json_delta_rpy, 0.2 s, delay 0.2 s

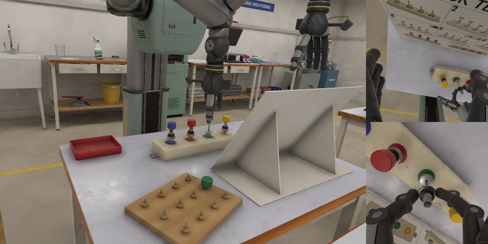R 407 -78 115, 0 1 -100, -60 80 0, 23, tips 0 -21 145, 23 104 128, 0 20 147, -23 104 128. L 620 94 312, 0 0 -100, 0 -100 0, 126, tips 0 76 145, 23 -74 147, 0 -74 147, -23 -74 147. Base. Camera 982 -713 357, -71 63 -30, 65 76 7

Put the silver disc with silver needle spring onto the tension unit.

{"right": {"position": {"x": 0.9, "y": -0.1, "z": -5.2}, "grip": 0.07}}
